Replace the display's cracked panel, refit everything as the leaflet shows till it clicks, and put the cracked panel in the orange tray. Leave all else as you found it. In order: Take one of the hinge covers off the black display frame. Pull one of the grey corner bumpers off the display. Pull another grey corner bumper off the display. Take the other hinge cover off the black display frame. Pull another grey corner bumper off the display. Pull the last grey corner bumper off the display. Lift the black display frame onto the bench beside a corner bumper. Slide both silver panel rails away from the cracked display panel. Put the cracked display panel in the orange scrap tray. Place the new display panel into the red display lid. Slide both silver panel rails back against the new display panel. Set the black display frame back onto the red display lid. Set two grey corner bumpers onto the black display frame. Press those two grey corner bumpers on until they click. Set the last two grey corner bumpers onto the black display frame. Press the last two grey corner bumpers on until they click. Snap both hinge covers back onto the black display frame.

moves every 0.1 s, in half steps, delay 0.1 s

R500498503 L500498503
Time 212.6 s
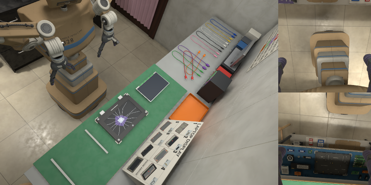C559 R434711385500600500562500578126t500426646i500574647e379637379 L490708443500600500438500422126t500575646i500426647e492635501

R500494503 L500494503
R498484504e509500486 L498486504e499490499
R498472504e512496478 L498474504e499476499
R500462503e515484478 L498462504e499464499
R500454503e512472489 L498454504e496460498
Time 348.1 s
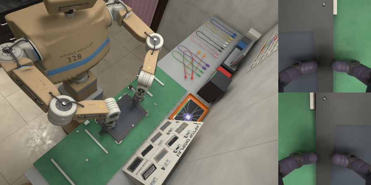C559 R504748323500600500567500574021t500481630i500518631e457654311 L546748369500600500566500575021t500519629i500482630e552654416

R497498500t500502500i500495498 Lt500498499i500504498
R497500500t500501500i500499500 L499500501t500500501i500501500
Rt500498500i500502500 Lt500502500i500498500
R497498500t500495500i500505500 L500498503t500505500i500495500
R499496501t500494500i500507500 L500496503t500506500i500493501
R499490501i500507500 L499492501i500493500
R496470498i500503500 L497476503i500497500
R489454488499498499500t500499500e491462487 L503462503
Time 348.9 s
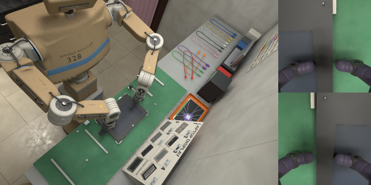C559 R504748323500600500567500574032t500475630i500524631e457654311 L546748369500600500566500575032t500525630i500476631e552654416

R472464458497498497500e473456470 L528466504497500497500
R455482424496500496500 L558476507496500496500
R448494410495500494500 L573488506495500494500
R444498405495500494500 L582494507493500493500
R444498405495500494500 L583496508493500493500
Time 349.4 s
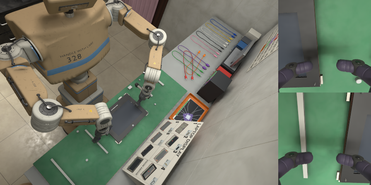C559 R496741308504600497567500575034t500474630i500525631e447646301 L558741370503600497566500575034t500526630i500475630e556649421

R445496407495500494500 L583498511493500493500
R448496410495500494500 L578498508493500493500
R451498417493500495500 L566500507493500493500
R466508445494500497500 L539508507
R480516472496500498500 L515516505
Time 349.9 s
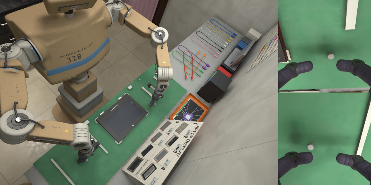C559 R482741282509599492567500575034t500474630i500525631e428646291 L579741371509599492566500575034t500526630i500475630e558650425

R493512493 L503510503
L497502503499500499500
hold
hold
hold
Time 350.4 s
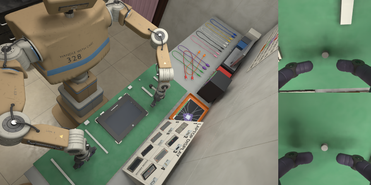C559 R480744278510599491567500575034t500474630i500525631e426647290 L582744371510599491566500575034t500526630i500475630e558651425

hold
R500496503 L500496506
R501496504
hold
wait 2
R499516501t500506500i500495500 L498516504t500494500i500505500
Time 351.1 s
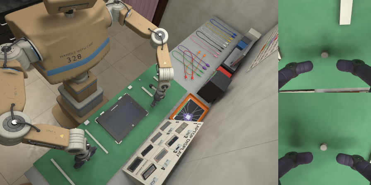C559 R480744279510599491567500575034t500474630i500525631e426647290 L582744371510599491566500575034t500526630i500475630e559651425

R497534500 L498534504
R497532500i500495500 L500532503i500505500
R499522501t500499500i500498499 L500522503t500500499i500501500
Rt500501499i500495498 L498510504t500499499i500504498
R498500504t500498500i500499500 Lt500502500i500501500
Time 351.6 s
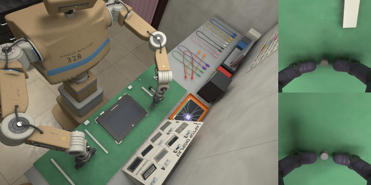C559 R480751278510599491567500575024t500479630i500520630e428652291 L582751371510599491566500575024t500521629i500480630e557656424

Rt500501499i500496499 Lt500499500i500504499
Rt500501500i500499500 Lt500498500i500506499
Rt500505501i500496501 Lt500496499i500507498
Ri500496501 Lt500496499i500507498
Rt500504501i500496501 Lt500496499i500506498
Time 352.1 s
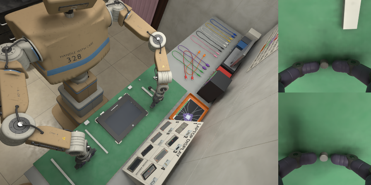C559 R480751278510599491567500575019t500481630i500517630e427652291 L582751372510599491566500575016t500518629i500486628e557656424

Rt500503500i500495500
Rt500503500i500495500 Lt500497500i500503500
Rt500504500i500495500 Lt500497500i500503500
R499490501t500500499i500498499 L498492504t500496499i500504499
R499468501t500502498i500495497 L497478503t500496499i500505499
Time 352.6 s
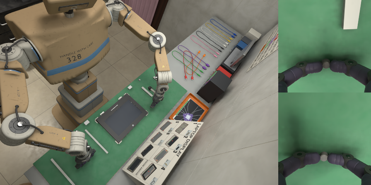C559 R480751278510599491567500575009t500485630i500512631e427652291 L582751372510599491566500575009t500515629i500489628e557656424

R505450509t500503497i500493495 L497464503t500496499i500506498
R526448522t500502498i500496497 L496454501t500496499
R551458538t500501499i500498499 L489452494
R574476552i500499499 L471466477t500497499i500504498
R585492561 L454482461t500498499i500503499
